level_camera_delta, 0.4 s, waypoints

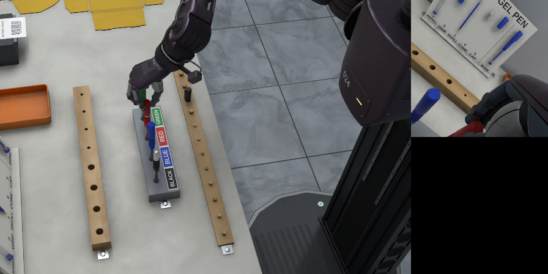R -70 985 833, 1 100 -2, -98 0 -22, 9, tips 13 27 105, 21 46 106, 5 49 105, -8 35 51, -18 34 46. Base. Camera 1146, 5 80 60, 100 -6 0

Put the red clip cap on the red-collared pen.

R501505500500500500491t500501500i500499500m500499500r500500500l500500500 B500500500
